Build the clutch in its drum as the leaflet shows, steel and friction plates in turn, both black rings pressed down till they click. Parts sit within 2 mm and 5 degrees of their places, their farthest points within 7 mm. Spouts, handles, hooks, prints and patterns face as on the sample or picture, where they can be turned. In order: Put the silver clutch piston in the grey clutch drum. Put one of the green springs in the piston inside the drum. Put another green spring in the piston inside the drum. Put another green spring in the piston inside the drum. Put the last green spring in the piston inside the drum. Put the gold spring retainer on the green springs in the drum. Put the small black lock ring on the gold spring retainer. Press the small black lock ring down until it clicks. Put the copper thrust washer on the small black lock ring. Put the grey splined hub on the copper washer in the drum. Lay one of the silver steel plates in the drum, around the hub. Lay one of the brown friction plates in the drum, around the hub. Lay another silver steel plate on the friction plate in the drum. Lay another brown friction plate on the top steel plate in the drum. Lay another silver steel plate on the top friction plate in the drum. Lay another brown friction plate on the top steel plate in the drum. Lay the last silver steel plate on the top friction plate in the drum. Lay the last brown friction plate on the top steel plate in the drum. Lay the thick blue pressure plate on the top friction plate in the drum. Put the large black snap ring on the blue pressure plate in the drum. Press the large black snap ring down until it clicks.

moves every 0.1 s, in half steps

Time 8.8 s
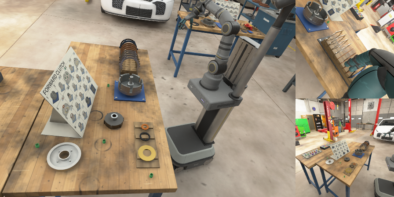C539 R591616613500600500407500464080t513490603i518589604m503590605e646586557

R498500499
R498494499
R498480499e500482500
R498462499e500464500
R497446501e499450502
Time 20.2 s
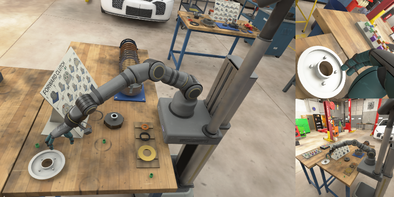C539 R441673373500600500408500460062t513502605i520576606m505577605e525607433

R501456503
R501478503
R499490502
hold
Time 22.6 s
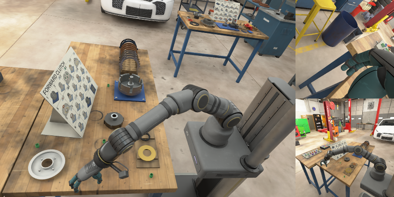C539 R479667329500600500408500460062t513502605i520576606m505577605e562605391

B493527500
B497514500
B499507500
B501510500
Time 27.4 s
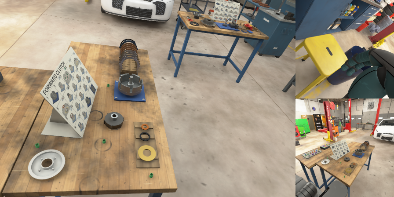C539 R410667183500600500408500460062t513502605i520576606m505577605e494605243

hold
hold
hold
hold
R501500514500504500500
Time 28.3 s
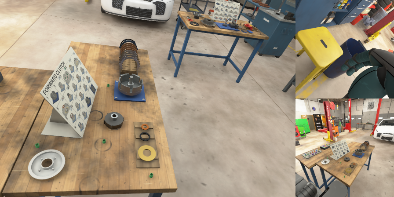C539 R411668194500600500405500470062t513502605i520576606m505577605e496600247

R511504623500534500500
R511506630501536498500
R511506630501536498500
R511506630501538498500
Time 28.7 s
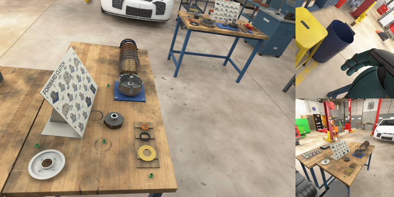C539 R413669217500600500400500492062t513502605i520576606m505577605e503590253

R511506630500536500500
R511506630500536500500
R509506629500536500500
R510506627501536498500
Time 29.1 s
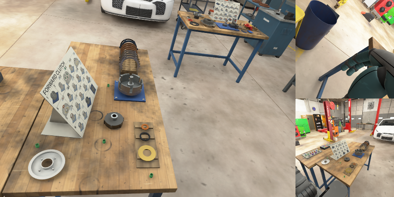C539 R415670240500600499401500514062t513502605i520576606m505577605e508585256

R510506627501536498500
R511506630501536498500
R511506630500538500500
R511506630502538501500e504496525
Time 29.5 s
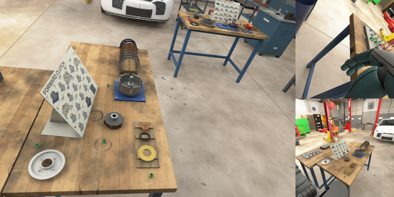C539 R418671263500600499407500536062t513502605i520576606m505577605e510584260

R512508628502536501500e498500527
R509506629501536498500
R509506629501536498500
R509506629500536500500
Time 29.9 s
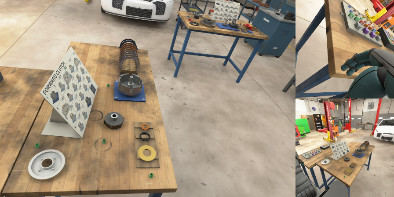C539 R420672286500600499417500556062t513502605i520576606m505577605e509584265

R511508630500536500500
R512506628500536500500
R512506628500536500500
R510506627502536501500
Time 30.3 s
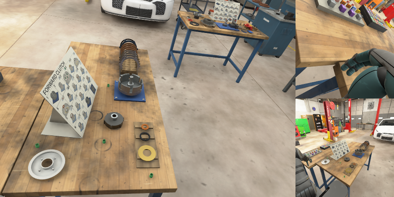C539 R422674309500600499432501573062t513502605i520576606m505577605e507586270

R509506629502536501500
R509506629501536498500
R509506629500536500500
R510508627500536500500
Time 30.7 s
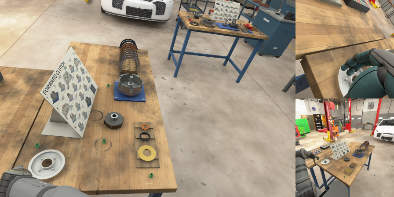C539 R424675332500600499450501587062t513502605i520576606m505577605e502591277

R510508627502536501500
R512508628502536501500
R511512625502536501500
R509532606500530500500
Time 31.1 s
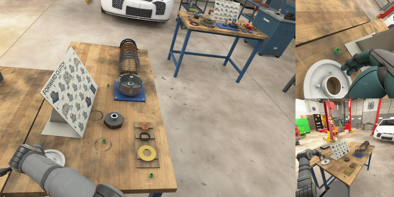C539 R427677354500600499471500596062t513502605i520576606m505577605e498601287

R506552580500524500500
R503558546
R501546522502506501500
R500524504
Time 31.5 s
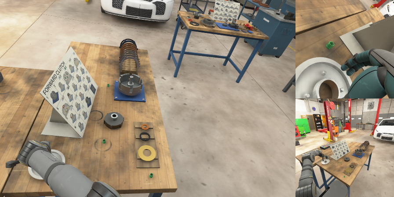C539 R427686363500600499479501598062t513502605i520576606m505577605e494612293

R500510500
hold
hold
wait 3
R501500498
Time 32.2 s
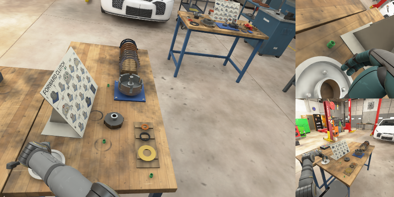C539 R427687362500600500478500598062t513502605i520576606m505577605e494612293

R502500497
hold
hold
hold
R500506500
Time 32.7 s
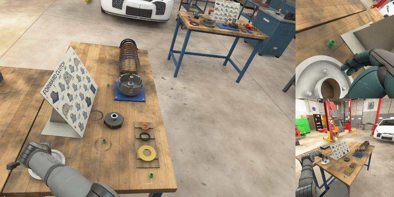C539 R428687362500600500478500598062t513502605i520576606m505577605e494612292

R499514502
R499526502501502498500
R501532503
R502530501
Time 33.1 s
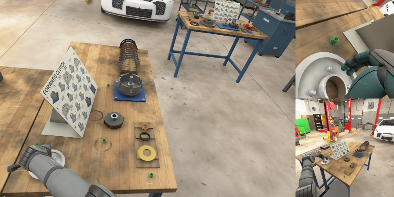C539 R428692362500600500479500598062t513502605i520576606m505577605e493614293

R502522501
R500512500
hold
hold
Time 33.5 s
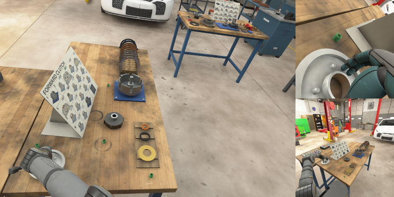C539 R428694362500600500479500598062t513502605i520576606m505577605e492616293

hold
Rt500501500i500499500m500497500
Rt500503500i500497500m500495500
Rm500495500
Rt500503500i500497500m500495500
Rt500503500i500497500m500495500
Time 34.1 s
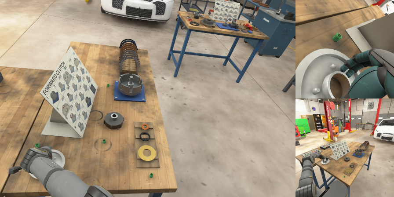C539 R428694362500600500479500598055t513504605i520573606m505572605e492616293

Ri500497500m500495500
Rt500503500i500497500m500495500
Rt500503500i500496500m500495500
Rm501500500
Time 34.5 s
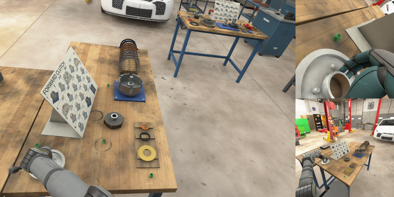C539 R428694363500600500479500598047t513508605i520569606m505567605e492616293

Rt500503500i500496500m500501500
Rt500503500i500495500
Rt500504500i500495500
Ri500500499
Rt500509499i500495499m500495499
Rt501521496i499489498m500489497
Rt502529493i499484497m500485496
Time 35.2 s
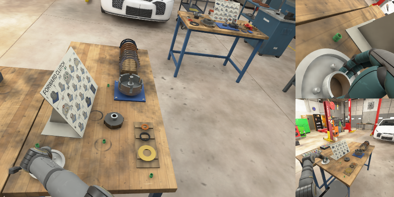C539 R428694362500600500479500598041t514512605i520565605m505566605e492616293

hold
Rt502530492i498482497m500484496
hold
hold
hold
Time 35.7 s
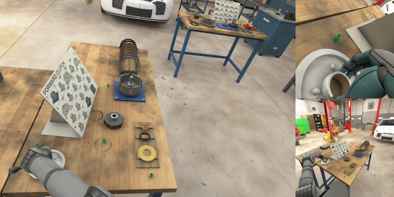C539 R428694362500600500479500598040t514512605i520564606m505565605e492616293

hold
R500488500
R500476500
R500448500
R500422500
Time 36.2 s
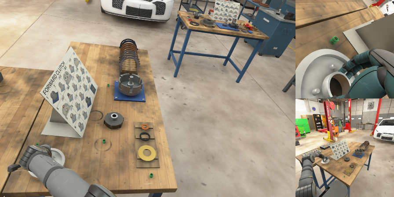C539 R427689363500600500479500598040t514512605i520564606m505565605e493614292

R500394500e525452501
R500380500
R501372498
R501374498
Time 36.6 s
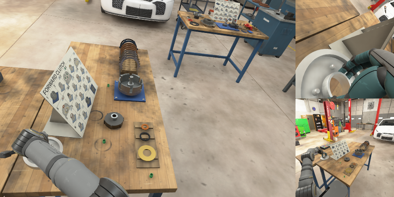C539 R428669363500600500479500598040t513512605i520564606m505565605e497606292

R501382498
R498396499
R500420500
R500444500
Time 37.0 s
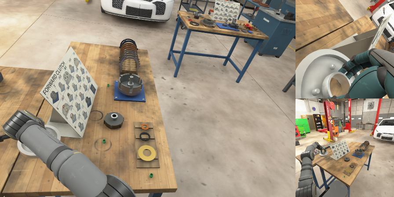C539 R428652362500600500479500598040t513512605i520564606m505565605e500602292

hold
R500486500
hold
hold
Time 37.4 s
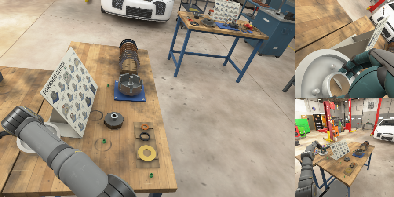C539 R428649363500600500479500598040t513512605i520564606m505565605e500602292

hold
R501496498 B498500500
B491499500
B480497500
B469495500
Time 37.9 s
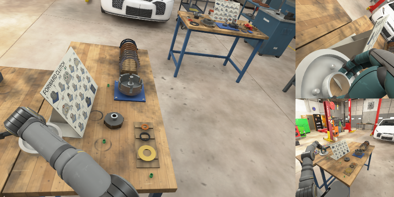C539 R430650363501600500479500598040t514512605i520564606m506565605e503602293

B460494500
R504496500 B451493501
B444491501
B438490501
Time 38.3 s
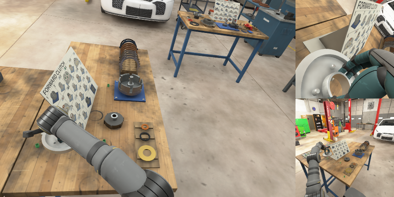C539 R449650368501600500479500598040t514512605i520564606m506565605e522602298

B434490500
B430490500
B429490501
B430489501
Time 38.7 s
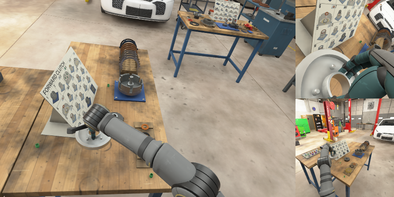C539 R477650375500600500479500598040t513512605i520564606m506565605e550602305

B432490501
B436490500
B441491500
B448492500
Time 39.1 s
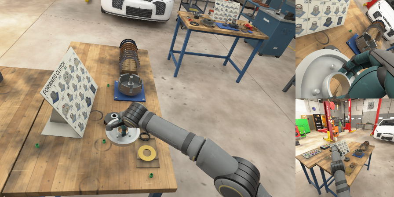C539 R503649382500600500479500598040t513512605i520564606m506565605e576602312

B456494501
B465495501
B476496500
B486498500
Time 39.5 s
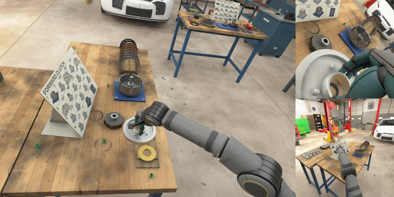C539 R518649386500600500479500598040t513512605i520564606m506565605e591602316

B496498500
B500493500
B502485500
B502476500
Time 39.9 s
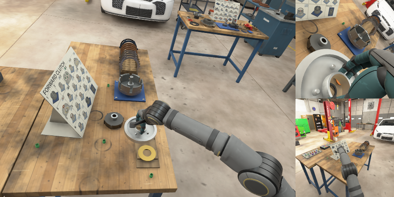C539 R518649388500600500479500598040t513512605i520564606m506565605e591602319

B503468500
B503460500
B504453500
B504446500
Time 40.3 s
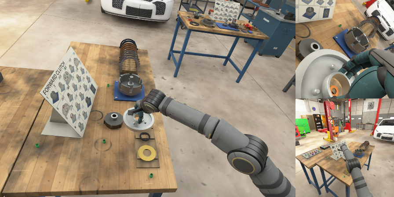C539 R515649404500600500479500598040t513512605i520564606m506565605e588602334

B505440500
B505435500
B505431500
B505428500
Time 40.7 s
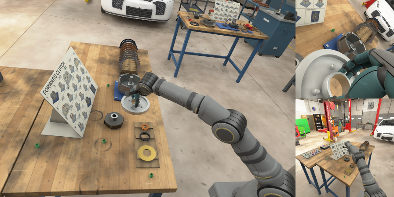C539 R510650430500600500479500598040t513512605i520564606m506565605e583602360

B506426500
B507426499
B506426499
B506427500
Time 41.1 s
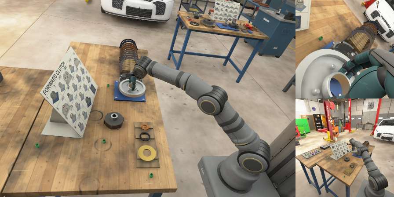C539 R504650460500600500479500598040t513512605i520564606m506565605e577602390

B506429500
B506432500
B505436500
B504441500
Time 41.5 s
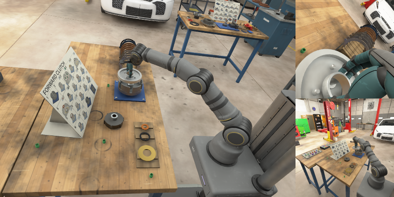C539 R499650488500600500479500598040t513512605i520564606m506565605e572602418

B504447500
B504454500
B503461500
B502469500
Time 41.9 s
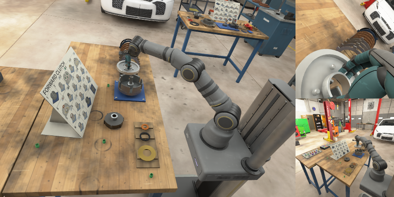C539 R495650508500600500479500598040t513512605i520564606m506565605e568602438

B502478500
B501487500
B501494500
hold
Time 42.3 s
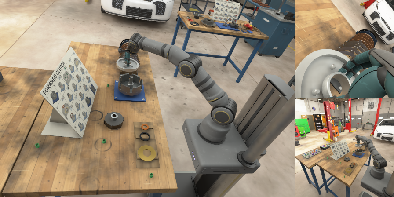C539 R494650514500600500479500598040t513512605i520564606m506565605e567602444

hold
hold
R507500492500502500500
R516508484500506500500
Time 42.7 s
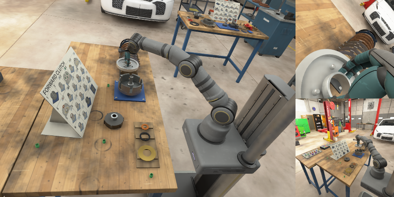C539 R494650514500600500479500598040t513512605i520564606m506565605e567602444

R535524469500514500500
R547542460500518500500
R544562461500516500500
R531574472500512500500
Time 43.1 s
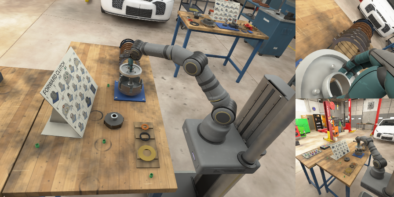C539 R501657508500600500488500599040t513512605i520564606m505565605e569595438

R515566486
R506546494
R503522499
hold
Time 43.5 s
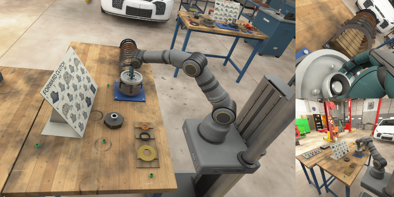C539 R503667506500600500491500600040t513512605i520564606m506565605e568595436

hold
hold
R499506502
R500516504501502498500
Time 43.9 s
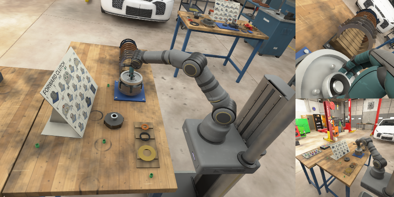C539 R503668506500600500491500600040t513512605i520564606m506565605e568596436

R500528504
R499532502
R500534500
R500534500
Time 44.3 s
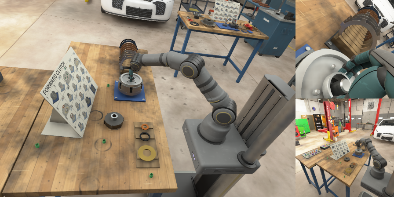C539 R502672507500600501492499600040t513511605i520564606m505565605e566598437

R500542500
R500548500
R501540498
R501542498
